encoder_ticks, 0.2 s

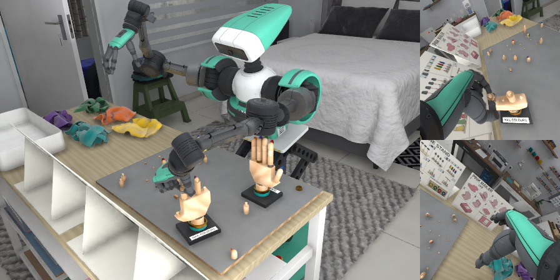R joints 118 63 -49 104 -96 112 -144, 461 -302 1192, 0 -1 -100, 100 0 0, 96, tips 15 -12 123, 21 106 124, 4 106 125, -13 107 122, -28 104 102. L joints 110 14 -87 10 126 -105 -75, 640 205 961, -23 -3 -97, -11 99 0, 12, tips 17 -23 107, 19 -55 109, 6 -45 63, -10 -43 56, -22 -42 51. Torso joints 161. Base. Camera 1127 875 1512, -60 -67 -44, -72 69 -6
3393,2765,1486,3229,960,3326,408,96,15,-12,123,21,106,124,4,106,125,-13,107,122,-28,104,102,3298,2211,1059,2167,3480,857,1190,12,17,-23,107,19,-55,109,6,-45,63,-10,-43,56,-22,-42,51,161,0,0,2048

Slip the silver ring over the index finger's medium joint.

3394,2765,1487,3229,961,3327,409,96,15,-12,123,21,106,124,4,106,125,-13,107,122,-28,104,102,3300,2196,1038,2139,3495,848,1179,0,17,-25,105,20,-49,105,6,-45,62,-11,-43,56,-21,-41,51,161,0,0,2048
